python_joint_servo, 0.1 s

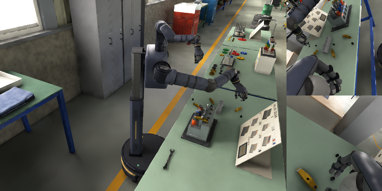R joints 79 6 -79 56 38 -89 86, 707 -69 975, 1 0 -100, 79 -61 0, 28, tips 15 25 124, 23 68 126, 7 69 126, -10 40 66, -21 40 60. L joints 115 85 -106 104 126 -79 -61, 419 370 1088, 0 0 -100, -20 98 0, 0, tips 15 -43 124, 24 -52 125, 6 -51 125, -10 -41 60, -21 -40 55. Torso joints 726. Base. Camera -7 -1474 1823, -3 85 -53, 100 5 3
right.servo_j([1.376, 0.101, -1.381, 0.973, 0.670, -1.551, 1.508])
right.gripper.move(0.028)
right.move_thumb(0.015, 0.025, 0.124)
right.move_index(0.023, 0.068, 0.126)
right.move_middle(0.007, 0.069, 0.126)
right.move_ring(-0.010, 0.040, 0.066)
right.move_little(-0.021, 0.040, 0.060)
left.servo_j([2.000, 1.487, -1.853, 1.809, 2.194, -1.376, -1.063])
left.gripper.move(0.000)
left.move_thumb(0.015, -0.043, 0.124)
left.move_index(0.024, -0.052, 0.125)
left.move_middle(0.006, -0.051, 0.125)
left.move_ring(-0.010, -0.041, 0.060)
left.move_little(-0.021, -0.040, 0.055)
torso.move(0.726)
base.move(0.000, 0.000, 0.000)

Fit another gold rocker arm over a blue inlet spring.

right.servo_j([1.324, -0.026, -1.385, 0.721, 0.622, -1.503, 1.583])
right.move_little(-0.021, 0.040, 0.059)
left.servo_j([2.001, 1.488, -1.852, 1.812, 2.193, -1.376, -1.060])
left.move_thumb(0.016, -0.046, 0.123)
left.move_index(0.023, -0.050, 0.124)
left.move_middle(0.006, -0.048, 0.124)
left.move_ring(-0.010, -0.042, 0.060)
